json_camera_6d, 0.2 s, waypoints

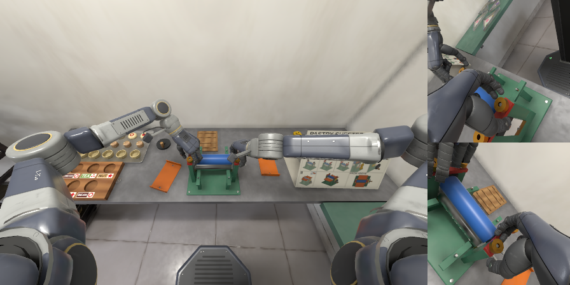R 104 74 618, 1 66 75, -36 -69 62, 42, tips 15 19 124, 23 79 125, 6 74 125, -10 39 64, -22 39 59. L -103 73 620, 0 67 75, -88 -36 32, 42, tips 14 -17 124, 24 -75 125, 6 -74 125, -10 -40 64, -21 -39 59. Base. Head 0 48. Camera 1528, 0 -67 -75
{"right": {"position": [0.104, 0.074, 0.618], "rotation": [-0.932, 0.277, -0.236, -0.363, -0.695, 0.621], "gripper": 0.042, "thumb": [0.015, 0.019, 0.124], "index": [0.023, 0.079, 0.125], "middle": [0.006, 0.074, 0.125], "ring": [-0.010, 0.039, 0.064], "little": [-0.022, 0.039, 0.059]}, "left": {"position": [-0.103, 0.073, 0.620], "rotation": [-0.482, 0.652, -0.585, -0.876, -0.361, 0.320], "gripper": 0.042, "thumb": [0.014, -0.017, 0.124], "index": [0.024, -0.075, 0.125], "middle": [0.006, -0.074, 0.125], "ring": [-0.010, -0.040, 0.064], "little": [-0.021, -0.039, 0.059]}, "base": [0.000, 0.000, 0.000], "head": [0.002, 0.839]}

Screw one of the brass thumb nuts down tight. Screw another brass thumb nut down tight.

{"right": {"position": [0.104, 0.075, 0.619], "rotation": [-0.806, 0.439, -0.398, -0.592, -0.598, 0.540], "gripper": 0.041, "thumb": [0.015, 0.020, 0.124], "index": [0.024, 0.076, 0.125], "middle": [0.006, 0.075, 0.125], "ring": [-0.010, 0.039, 0.065], "little": [-0.022, 0.039, 0.059]}, "left": {"position": [-0.105, 0.072, 0.620], "rotation": [-0.239, 0.722, -0.649, -0.971, -0.179, 0.159], "gripper": 0.040, "thumb": [0.015, -0.019, 0.125], "index": [0.024, -0.074, 0.125], "middle": [0.006, -0.075, 0.125], "ring": [-0.010, -0.040, 0.066], "little": [-0.021, -0.039, 0.059]}, "base": [0.000, 0.000, 0.000], "head": [0.002, 0.839]}
